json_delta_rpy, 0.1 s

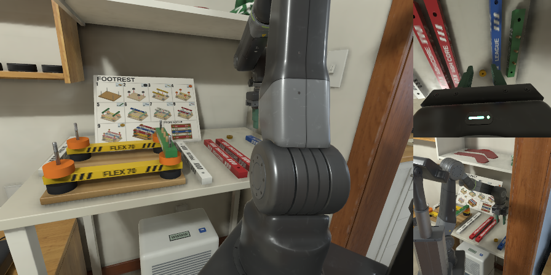R 253 -385 119, -6 -9 -99, -57 -82 11, 41. Base. Camera 12 324 286, 54 -79 -30, -82 -58 4

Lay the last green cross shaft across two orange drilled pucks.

{"arm": {"position": {"x": -11.9, "y": -20.5, "z": -1.9}, "rotation": {"roll": -0.3, "pitch": 0.3, "yaw": 0.0}}}
